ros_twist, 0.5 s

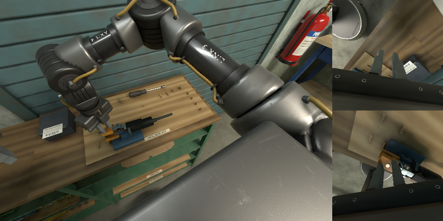R 473 33 132, 0 -1 -100, 56 -83 1, 19. L 469 297 195, 0 0 -100, 91 40 0, 20. Base. Head -30 52. Camera 116 -37 595, 53 -31 -79, -50 -87 0

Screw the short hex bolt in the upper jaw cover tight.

right_twist: {linear: {x: 0.001, y: -0.096, z: 0.059}, angular: {x: 0.00, y: 0.00, z: 0.00}}
right_gripper: {position: 0.019}
left_twist: {linear: {x: 0.000, y: 0.001, z: 0.000}, angular: {x: 0.00, y: 0.00, z: 0.00}}
left_gripper: {position: 0.020}
cmd_vel: {linear: {x: 0.000, y: 0.000}, angular: {z: 0.000}}
head: {pan: 0.00, tilt: 0.00}
